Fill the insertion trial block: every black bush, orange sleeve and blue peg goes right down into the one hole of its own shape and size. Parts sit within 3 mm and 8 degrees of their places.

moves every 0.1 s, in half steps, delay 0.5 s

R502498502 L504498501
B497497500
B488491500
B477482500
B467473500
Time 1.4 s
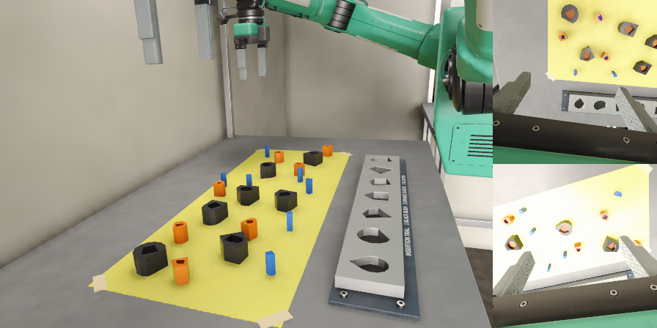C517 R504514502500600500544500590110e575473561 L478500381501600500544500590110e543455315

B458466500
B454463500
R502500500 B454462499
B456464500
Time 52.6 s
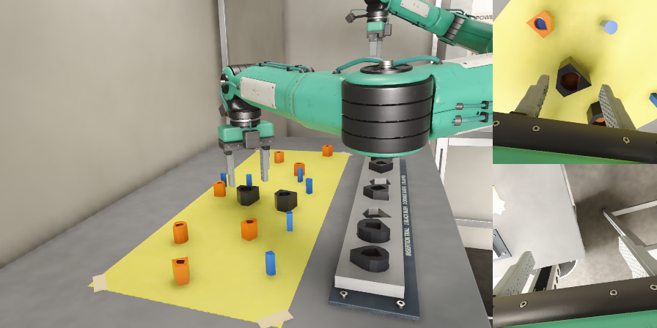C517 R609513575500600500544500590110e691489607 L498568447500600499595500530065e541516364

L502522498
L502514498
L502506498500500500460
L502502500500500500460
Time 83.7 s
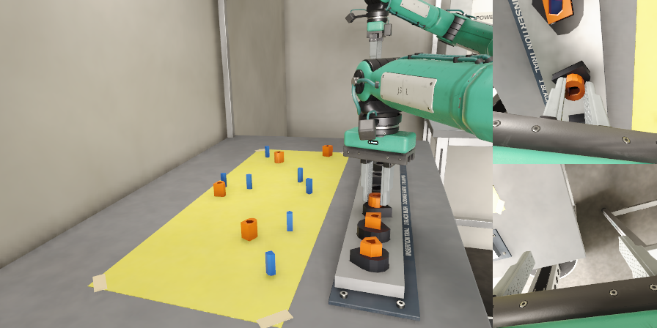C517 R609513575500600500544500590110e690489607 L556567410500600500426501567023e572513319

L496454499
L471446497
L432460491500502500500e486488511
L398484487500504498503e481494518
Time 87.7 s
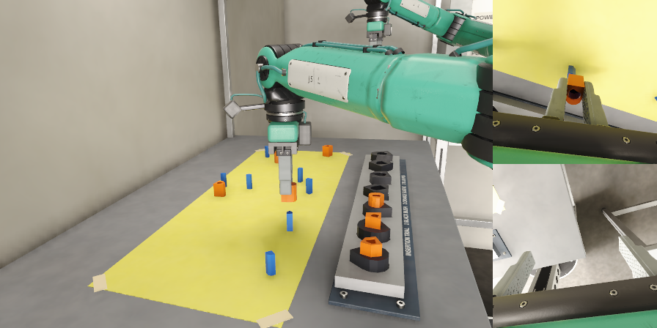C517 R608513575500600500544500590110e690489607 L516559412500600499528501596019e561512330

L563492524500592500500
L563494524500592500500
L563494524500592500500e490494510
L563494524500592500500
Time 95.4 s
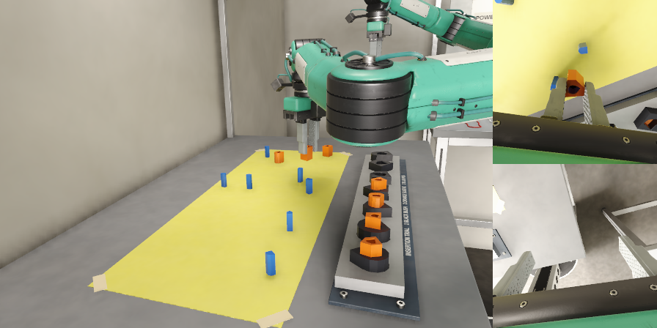C517 R608513575500600500544500590110e690489607 L537557466499600499580501560022e538515373

L587526511502448498500
L556534507500466498500
L525524502500484498500
hold
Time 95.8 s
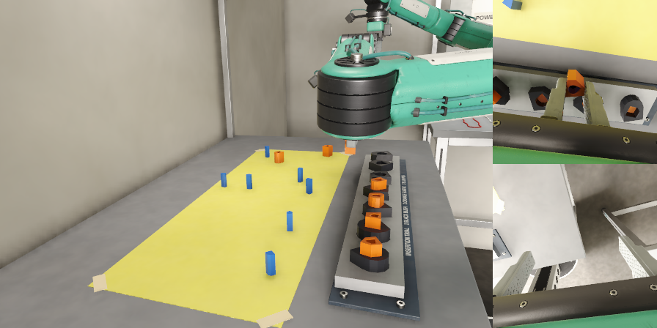C517 R609513575500600500544500590110e690490607 L564555470499600499533501594022e536514381

L502500498
hold
L502500498
L502504498
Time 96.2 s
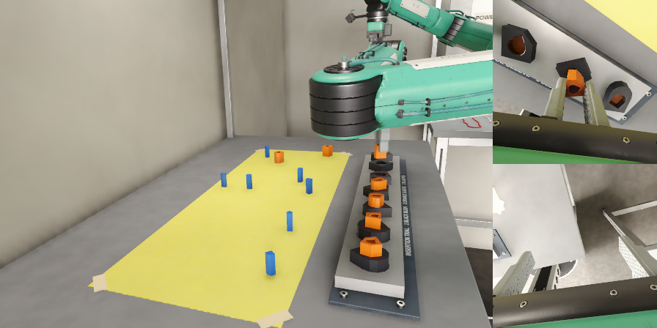C517 R609514575500600500544500590110e690490607 L580560472500600499502501600022e535517391

L501510496502502500500
L501514496
L501516496
L502520498
L502522498
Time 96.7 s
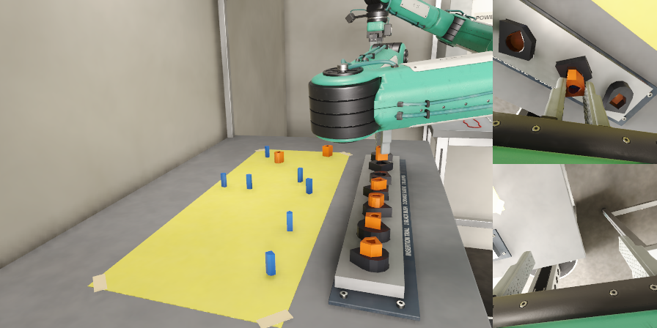C517 R609514575500600500544500590110e690490607 L581561472500600499500501600022e536518392

L500514498
hold
hold
hold
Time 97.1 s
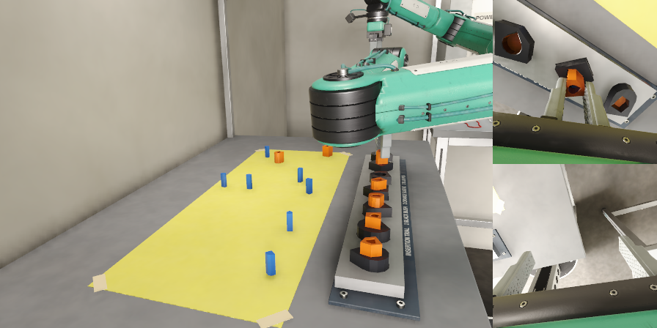C517 R609514575500600500544500590110e690490607 L581564472500600500501500600022e536520391

L502502498500500500510
hold
hold
hold
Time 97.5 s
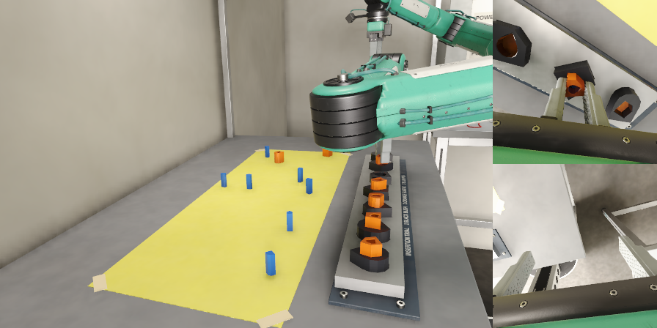C517 R609513575500600500544500590110e690490607 L581567472500600500501500600022e536521390

L500494498
L500474500
L497456507500504500500
L487456533500514500500
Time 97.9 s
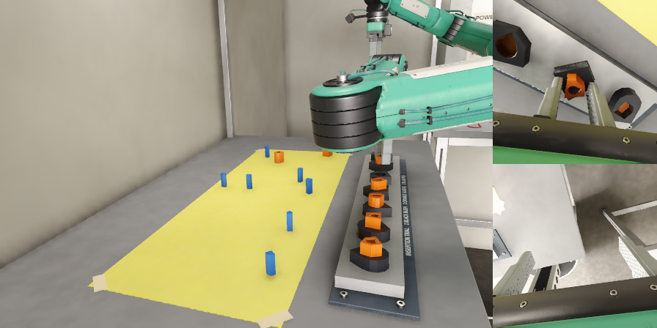C517 R608514575500600500544500590110e690490607 L581567472500600500501500600032e536522391

L476468563500526500506e497472553
L467480589500536500500e501480575
L463490602500542500500
L461496606500544500500
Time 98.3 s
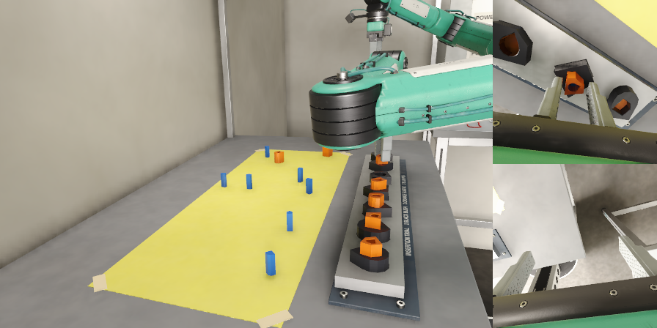C517 R609514575500600500544500590110e690490607 L581564472500600500501500600032e536520391

L459498606502546502500
L457502607502546502500
L457506607502544502500
L462516600502542500500
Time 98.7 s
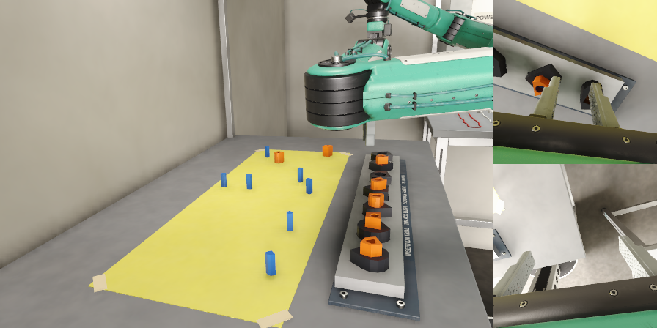C517 R609514575500600500544500590110e690489607 L575558487501600499522501598038e535515401

L467526589502536500500
L476538561502526502500
L487540531502514502500e513514528
L495526509
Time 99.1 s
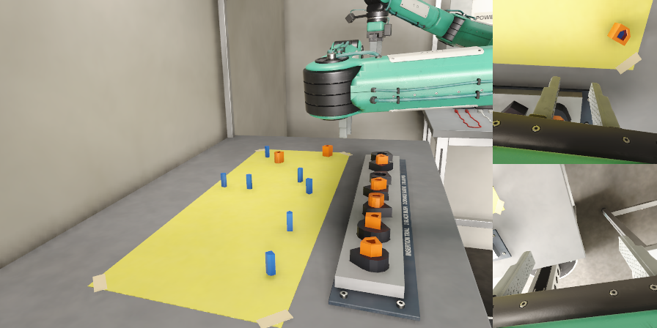C517 R609514575500600500544500590110e690489607 L566559510501600499552501585038e538514420

L500510500
L501502496500500502500
L500498498
L502500498
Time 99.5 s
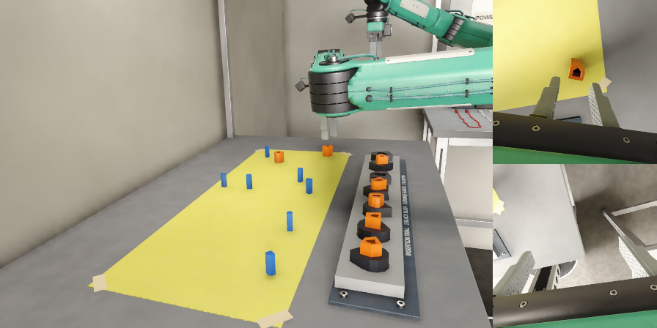C517 R609514575500600500544500590110e690489607 L560565527501600499570500571038e543516435

L503514495
L503526495
L503528495
L502522498
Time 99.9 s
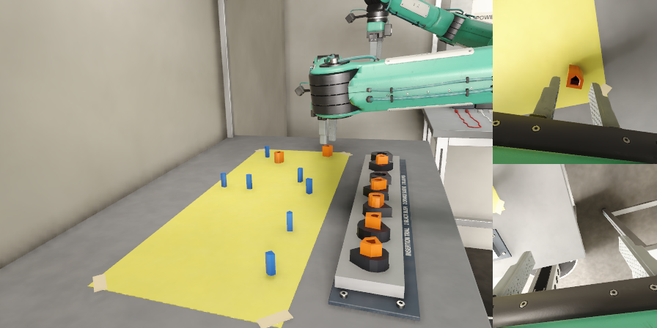C517 R609514575500600500544500590110e690489607 L560567527500600499571500570038e543517435

L502514498
L502508498500500500462
hold
hold
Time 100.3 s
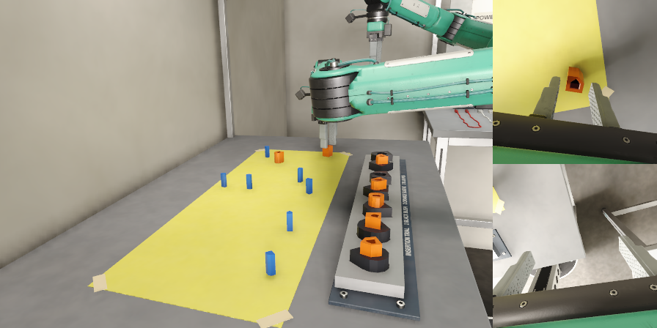C517 R609514575500600500544500590110e690489607 L560571527500600499571500570038e544519435

hold
L501494496
L510478486502498500500
L522460472502494500500
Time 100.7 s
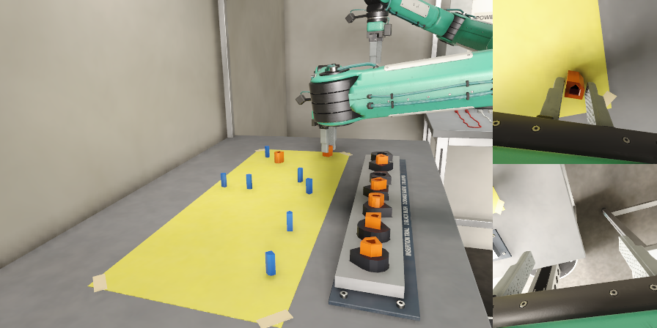C517 R609514575500600500544500590110e690489607 L560574527500600499571500570027e544521435

L543454444500486500500
L563458420498480500500e482488452
L575464404500476500500e480486443
L578468401500474498500
L575474406498476498500
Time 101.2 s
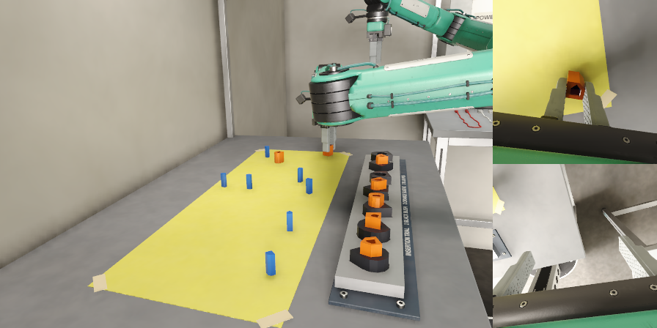C517 R609514575500600500544500590110e690489607 L561573526500600499571500571021e543520434

L569480415498478498500
L555494432498482498500
L537506453500488498500
L518508477
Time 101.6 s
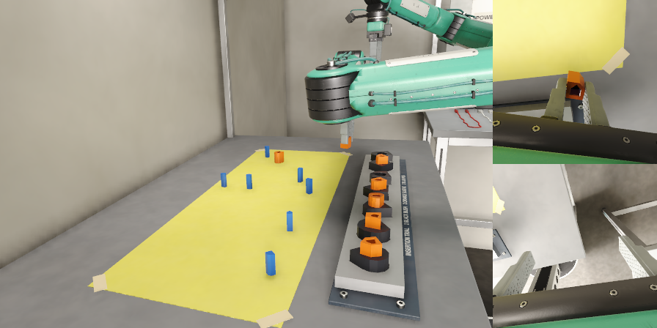C517 R609514575500600500544500590110e690489607 L572564512499600500561500579021e539517424

L507502491
hold
hold
hold
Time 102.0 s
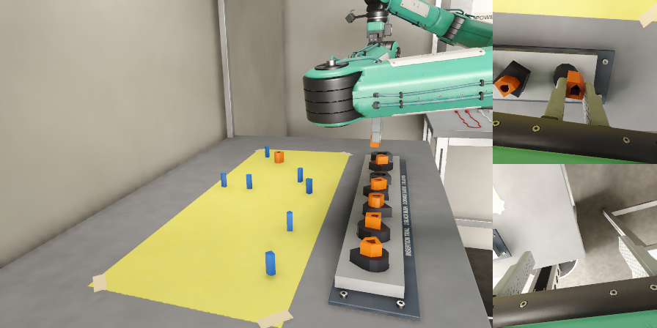C517 R609514575500600500544500590110e690489607 L586560494500600500548500588021e537517416

hold
hold
L501500496
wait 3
L502504498
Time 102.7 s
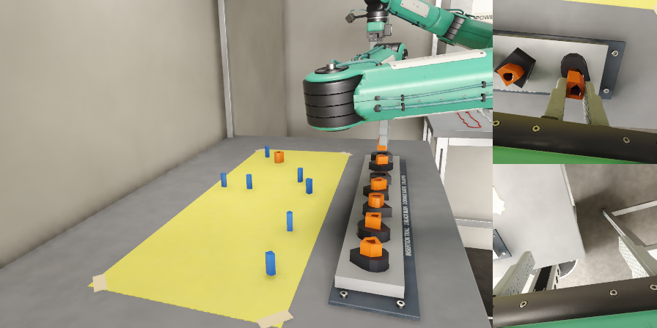C517 R609514575500600500544500590110e690489607 L589562491501600500546500589021e537518414

L502510498498500502500
L502516498
L502518498
L501520496
L501520496
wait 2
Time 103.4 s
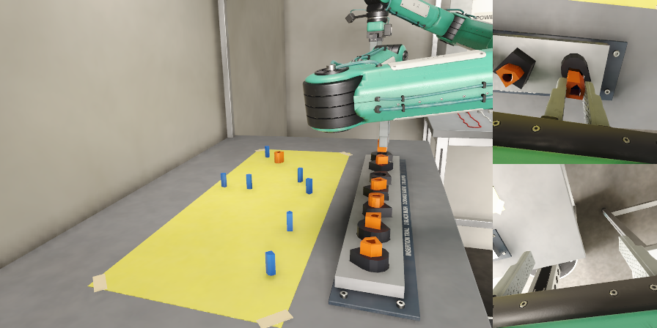C517 R609514575500600500544500590110e690489607 L589563491500600499546501589021e537519414

L499500496
hold
L501500496500500500510
hold
